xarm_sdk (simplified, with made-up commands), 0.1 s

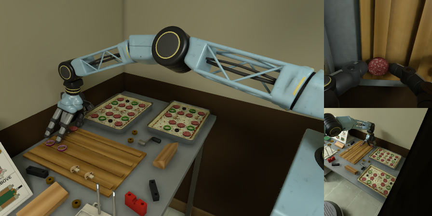R 1018 69 915, 11 3 -99, -21 98 1, 36, tips 0 -30 175, 30 116 164, 0 29 178, -30 117 163. Camera 175 573 1515, 51 -72 -46, -79 -61 8
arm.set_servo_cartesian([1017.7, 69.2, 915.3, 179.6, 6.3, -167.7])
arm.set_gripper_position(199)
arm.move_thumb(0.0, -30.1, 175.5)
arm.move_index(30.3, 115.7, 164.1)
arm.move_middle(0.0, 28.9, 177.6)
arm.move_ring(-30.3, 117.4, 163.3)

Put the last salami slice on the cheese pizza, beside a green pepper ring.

arm.set_servo_cartesian([1017.9, 69.2, 918.6, 179.8, 6.3, -167.6])
arm.set_gripper_position(112)
arm.move_thumb(0.0, -28.4, 174.9)
arm.move_index(30.3, 111.8, 166.7)
arm.move_middle(0.0, 24.7, 176.9)
arm.move_ring(-30.3, 115.5, 164.8)
